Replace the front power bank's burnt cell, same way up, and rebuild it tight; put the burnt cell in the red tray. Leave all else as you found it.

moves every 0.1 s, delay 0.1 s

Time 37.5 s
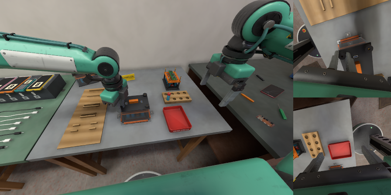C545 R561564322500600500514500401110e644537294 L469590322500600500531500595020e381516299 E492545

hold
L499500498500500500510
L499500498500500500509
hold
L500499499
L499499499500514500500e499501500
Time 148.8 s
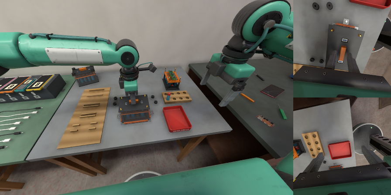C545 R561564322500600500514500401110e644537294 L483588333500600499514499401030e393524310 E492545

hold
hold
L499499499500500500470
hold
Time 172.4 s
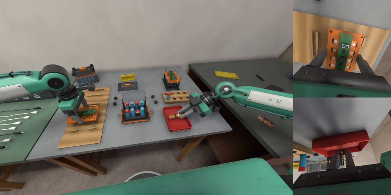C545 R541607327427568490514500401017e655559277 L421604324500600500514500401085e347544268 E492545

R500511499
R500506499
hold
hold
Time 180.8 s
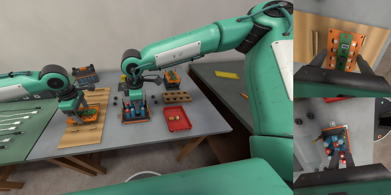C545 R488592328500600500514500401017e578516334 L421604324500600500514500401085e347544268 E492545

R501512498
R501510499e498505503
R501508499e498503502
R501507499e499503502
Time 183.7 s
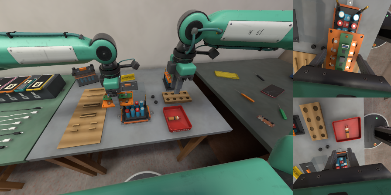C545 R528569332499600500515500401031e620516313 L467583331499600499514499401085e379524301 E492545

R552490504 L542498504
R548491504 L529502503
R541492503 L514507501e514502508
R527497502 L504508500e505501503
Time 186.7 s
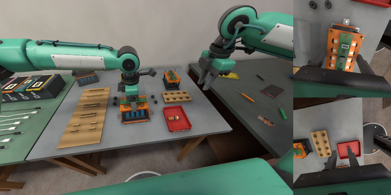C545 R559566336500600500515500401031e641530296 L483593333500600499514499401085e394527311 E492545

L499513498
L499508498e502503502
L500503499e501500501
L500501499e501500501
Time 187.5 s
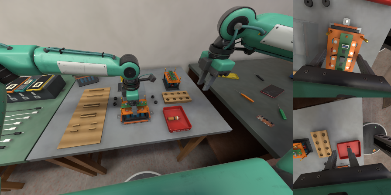C545 R559567336500600500515500401031e641530296 L483599333500600499514499401089e394530313 E492545

hold
hold
L499497499
L499488499
L499477499
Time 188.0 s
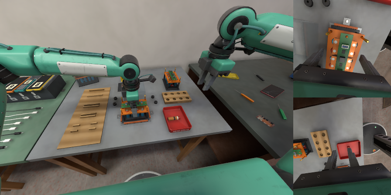C545 R559567336500600500515500401031e641530296 L483599333500600500514500401104e394530312 E492545

L499464499
L499455501e501480492
L498458509e502482493
L496469519e504491497
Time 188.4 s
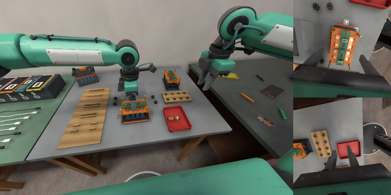C545 R559567336500600500515500401031e641530296 L483585333500600500514500401104e393523310 E492545

R499499499 L494487533e505502503
L492502544500499500506e508510509
L492512549e510515512
L491516549e511517512
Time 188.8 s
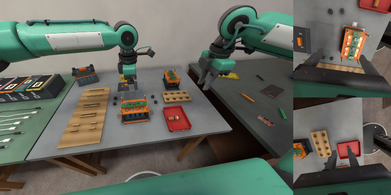C545 R559567336500600500515500401031e641530296 L481578347500600499514499401109e396522310 E492545

L492518542e511517511
L494519532e510516510
L496520518e506515508
L498519506e502511505
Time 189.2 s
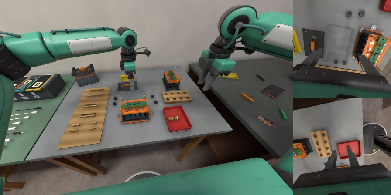C545 R559566336500600500514500401031e641530296 L478586366500600499514499401110e400529315 E492545

L499512500e500506502
hold
hold
hold
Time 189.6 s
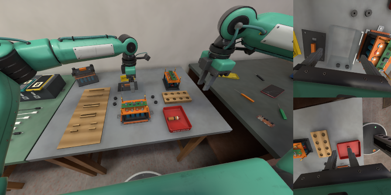C545 R559567336500600500515500401031e641530296 L478591367500600500514500401110e400532316 E492545

L499506500
L499514500500500499500
L500520499
L500522499
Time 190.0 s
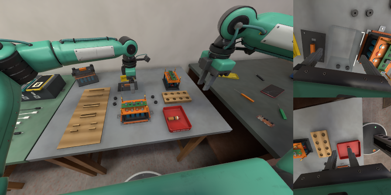C545 R559567336500600500515500401031e641530296 L478594368500600500514500401110e400533316 E492545

L500519499
L500515498
L499508498
hold
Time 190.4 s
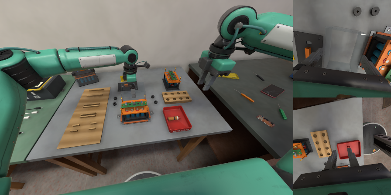C545 R559567336500600500515500401031e641530296 L478603368501600500514500401110e400538318 E492545

L499499499
L499499499500500500480
Le503498501
hold
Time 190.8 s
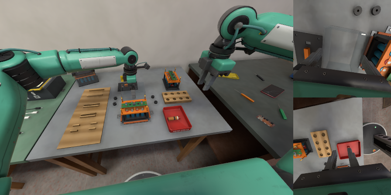C545 R559567336500600500515500401031e641530296 L478604368501600500514500401104e400539318 E492545

L500499499500500500494
hold
hold
hold
L499490499
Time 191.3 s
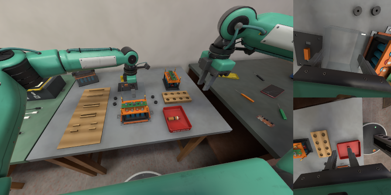C545 R559567336500600500515500401031e641530296 L478604368501600500514499401094e400538318 E492545

L499479499
L499465499
L499454498e503479495
L499449498e505476494
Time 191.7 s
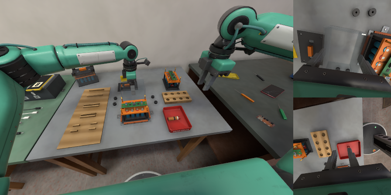C545 R559567336500600500515500401031e641530296 L478596368501600499514499401094e400535317 E492545

L499449497e505477494
L500455489e502480493
L501464479e498482492
L504478466e493487491
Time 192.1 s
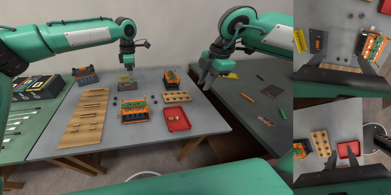C545 R559567336500600500515500401031e641530296 L478575366500600499514499401094e401524313 E492545

L505489456e490490491
L506497450e488493491
L506501450e489494492
L506503456e492496494
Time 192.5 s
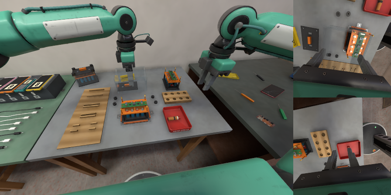C545 R559567336500600500515500401031e641530296 L481569349500600500514500401094e396518309 E492545

L505503463e494497495
L503507476e496501498
L501510489e498505502
L499508497e500505503
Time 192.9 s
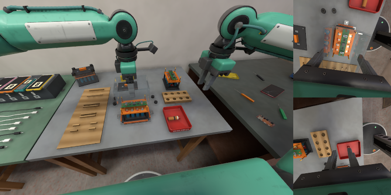C545 R559566336500600500515500401031e641530296 L483571334500600500514500401094e394516307 E492545

Le499502501
hold
hold
L500506498
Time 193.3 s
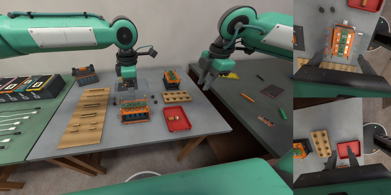C545 R559567336500600500515500401031e641530296 L483573333500600499514499401094e393518307 E492545

L500513498501501499500
L500519498
L499521498500500500500
L499517499
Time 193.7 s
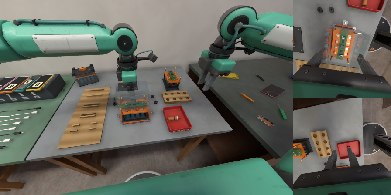C545 R559567336500600500515500401031e641530296 L483579333501600500513500401094e393520308 E492545

L500511499
L499507499e501502501
L499506499
hold
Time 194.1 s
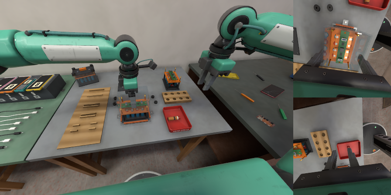C545 R559567336500600500515500401031e641530296 L483585333501600500514500401094e393523309 E492545

hold
L499499499
hold
L499500498
L499506498
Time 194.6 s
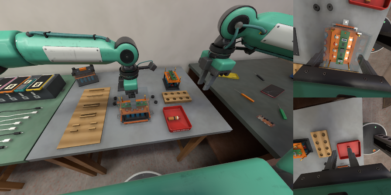C545 R559566336500600500515500401031e641530296 L483586333501600500514500401094e393523310 E492545

L499513499
L500518499
L500520499
L499521499
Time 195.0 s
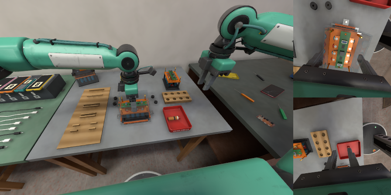C545 R559566336500600500515500401031e641530296 L484592333501600500514500401094e393526311 E492545

L499519499e501508504
L499514498
L500509499
L500505499
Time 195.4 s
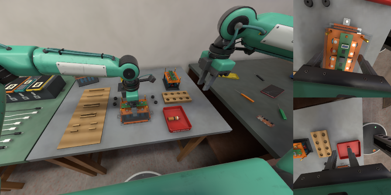C545 R559567336500600500515500401031e641530296 L483600333501600500514500401094e393530312 E492545

hold
hold
L499500499500500500516
hold
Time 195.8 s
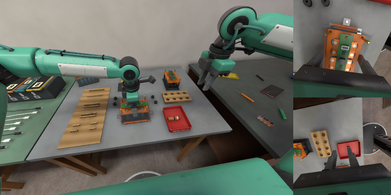C545 R559567336500600500515500401031e641530296 L484601333501600500514499401094e394531313 E492545

hold
L499499498
L499494498
L499484499
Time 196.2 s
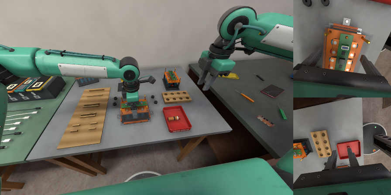C545 R559567336500600500515500401031e641530296 L483601333501600499514499401110e393531313 E492545

L499471499
L499459499e499481492
L497456504e500480491
L495462511e500487494
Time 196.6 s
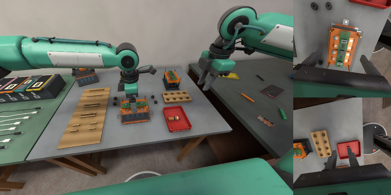C545 R559567336500600500514500401031e641530296 L483587333501600500514500401110e393525310 E492545

L492478522e500496498
L488497533e500506503
L486511541500500500460e501514507
L485518544500500500460e503517509
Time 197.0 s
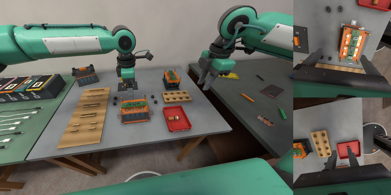C545 R559566336500600500515500401031e641530296 L480580342501600499514499401110e393522309 E492545

L485520545501500500460e505518510
L485520545501499500460e507518510
L485521545501500500466e510518511
L486521545501500500500e513519512
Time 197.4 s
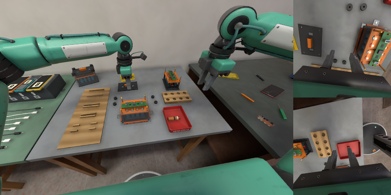C545 R559567336500600500515500401031e641530296 L473590365501600499514499401033e395530313 E492545

L485521546e515519512
L486521545e518520513
L486520543e520519513
L487518538e521517512
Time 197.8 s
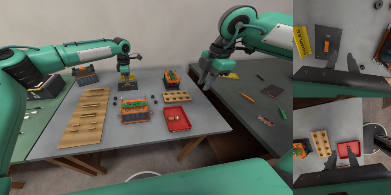C545 R559567336500600500515500401031e641530296 L467599385501600499514499401030e400538318 E492545

L490517529
L495516516
L498512505
L499505500
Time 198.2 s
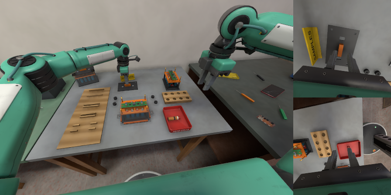C545 R559567336500600500514500401031e641530296 L464607395501600499514499401030e407544321 E492545

hold
L500499499
hold
L499503500
L499510502
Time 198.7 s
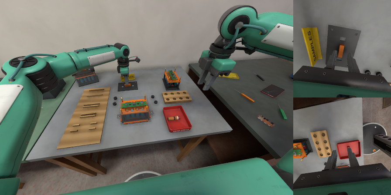C545 R559566336500600500515500401031e641530296 L464607395501600500514500401030e407545321 E492545

L499516502500499501500
L499516500
L499512499500500500500
hold
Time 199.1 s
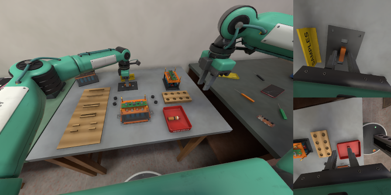C545 R559567336500600500515500401031e641530296 L464613396500600500515500401030e408548322 E492545

hold
L500498499500500500470
hold
hold
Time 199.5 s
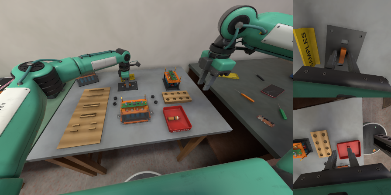C545 R559566336500600500515500401031e641530296 L464615396500600499515499401030e408549322 E492545

hold
hold
hold
L499490499
L499479498e502489499
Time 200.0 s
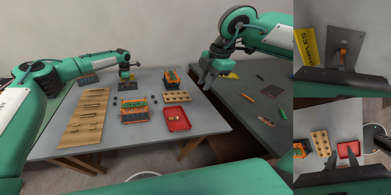C545 R559567336500600500515500401031e641530296 L464615396500600499515499401013e408549322 E492545

L500465495e501482498
L502456490e499478496
L507456479e494476493
L511464468e489478491
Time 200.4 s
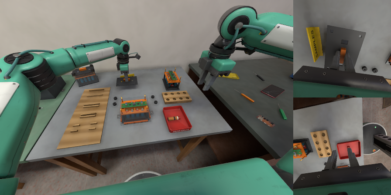C545 R559567336500600500515500401031e641530296 L465599394500600500515500401013e407542321 E492545

L513474459e486483491
L515480454e486485491
L516484453e488487491
L517484452e491487492
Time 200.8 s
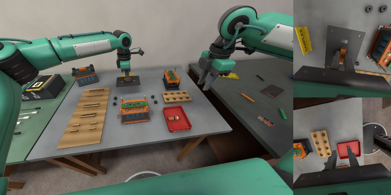C545 R559567336500600500515500401031e641530296 L470590379500600500515500401013e401533316 E492545

L517484452e494487493
L517484452499501500500e495487493
L517484452e498487494
L517485453e499487494
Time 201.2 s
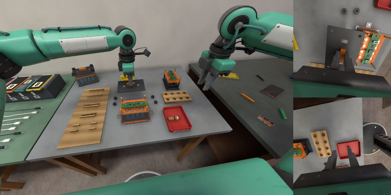C545 R559567336500600500515500401031e641530296 L479582356500600500514500401013e397526312 E492545

L517485453e499487494
L515488457e502489496
L511500467e502496499
L507512479e501503502
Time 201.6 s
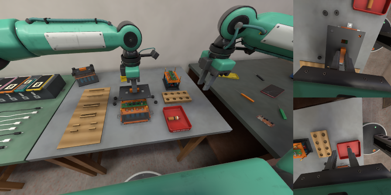C545 R559567336500600500515500401031e641530296 L486577338500600499514499401013e397520310 E492545

L503518489
L501517496500500499500
L500511498
hold
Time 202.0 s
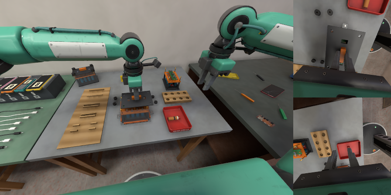C545 R559567336500600500515500401031e641530296 L487584334500600499514499401013e397522311 E492545

hold
hold
L493499499
L487499498501500501500
L489502497
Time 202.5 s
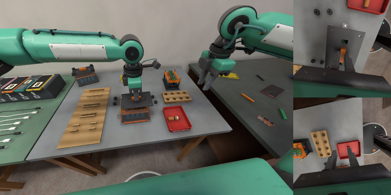C545 R559567336500600500515500401031e640530296 L486584333500600499514499401013e396523311 E492545

L494505498
L498507499
L499507499
L500507499
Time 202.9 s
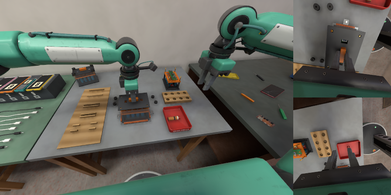C545 R559567336500600500515500401031e641530296 L483587333500600500514500401013e394524310 E492545

L499507499
hold
hold
hold
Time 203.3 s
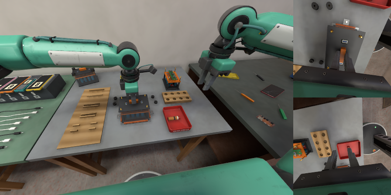C545 R559567336500600500514500401031e641530296 L483589333500600499514500401013e394525311 E492545

L500500498500500500517
hold
L499500499
hold
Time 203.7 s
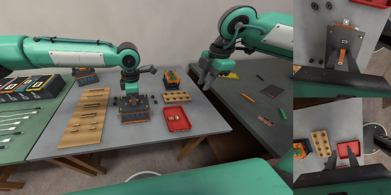C545 R559567336500600500515500401031e641530296 L484590333500600499514499401030e394525311 E492545

L499494499
L500486500e501492497
L504483505e505491499
L510485513e512495504
